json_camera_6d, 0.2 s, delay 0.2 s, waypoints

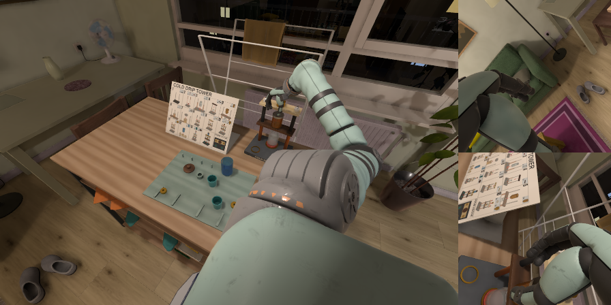R 176 -166 735, 3 68 73, -50 -62 60, 38, tips 13 15 105, 20 66 105, 5 65 105. L -563 228 17, -1 70 72, 89 33 -31, 81, tips 13 10 103, 18 -89 104, 3 -90 105. Base. Head -63 46. Camera 700, 0 -70 -72
{"right": {"position": [0.176, -0.166, 0.735], "rotation": [-0.866, 0.381, -0.323, -0.499, -0.623, 0.603], "gripper": 0.038, "thumb": [0.013, 0.015, 0.105], "index": [0.020, 0.066, 0.105], "middle": [0.005, 0.065, 0.105]}, "left": {"position": [-0.563, 0.228, 0.017], "rotation": [0.454, -0.638, 0.622, 0.891, 0.330, -0.312], "gripper": 0.081, "thumb": [0.013, 0.010, 0.103], "index": [0.018, -0.089, 0.104], "middle": [0.003, -0.090, 0.105]}, "base": [0.000, 0.000, 0.000], "head": [-1.098, 0.800]}

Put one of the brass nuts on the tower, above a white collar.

{"right": {"position": [0.131, -0.075, 0.719], "rotation": [-0.973, 0.178, -0.150, -0.232, -0.700, 0.676], "gripper": 0.037, "thumb": [0.013, 0.014, 0.105], "index": [0.020, 0.065, 0.105], "middle": [0.005, 0.065, 0.105]}, "left": {"position": [-0.563, 0.227, 0.018], "rotation": [0.455, -0.640, 0.619, 0.890, 0.328, -0.315], "gripper": 0.081, "thumb": [0.013, 0.010, 0.103], "index": [0.018, -0.089, 0.104], "middle": [0.003, -0.090, 0.105]}, "base": [0.000, 0.000, 0.001], "head": [-1.096, 0.799]}
